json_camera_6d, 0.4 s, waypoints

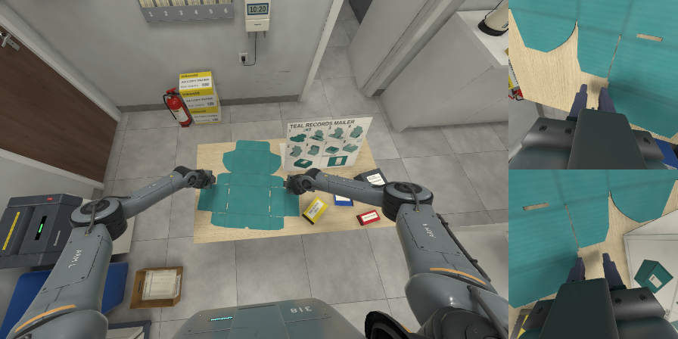R 195 80 944, 2 5 100, 5 -100 5, 36. L -242 56 953, 2 6 100, -5 100 -6, 24. Base. Camera 1745, 0 -36 -93
{"right": {"position": [0.195, 0.080, 0.944], "rotation": [-0.998, -0.054, 0.018, 0.055, -0.997, 0.053], "gripper": 0.036}, "left": {"position": [-0.242, 0.056, 0.953], "rotation": [0.998, 0.053, -0.023, -0.054, 0.997, -0.055], "gripper": 0.024}, "base": [0.000, 0.000, 0.000]}

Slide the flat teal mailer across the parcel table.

{"right": {"position": [0.191, 0.091, 0.962], "rotation": [-0.998, -0.050, 0.023, 0.052, -0.997, 0.050], "gripper": 0.000}, "left": {"position": [-0.239, 0.067, 0.971], "rotation": [0.999, 0.045, -0.021, -0.046, 0.997, -0.057], "gripper": 0.000}, "base": [0.000, 0.000, 0.000]}
